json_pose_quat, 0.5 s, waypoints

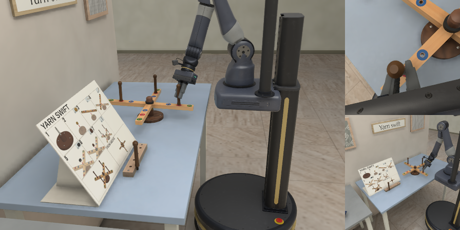R 340 167 123, 26 50 -83, 89 -46 0, 13. Base. Camera 19 1650 670, 21 -89 -39, -98 -22 -4
{"arm": {"position": [0.340, 0.167, 0.123], "rotation": [0.151, -0.816, -0.498, -0.251], "gripper": 0.013}, "base": [0.000, 0.000, 0.000]}

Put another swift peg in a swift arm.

{"arm": {"position": [0.340, 0.167, 0.115], "rotation": [0.151, -0.814, -0.502, -0.250], "gripper": 0.003}}
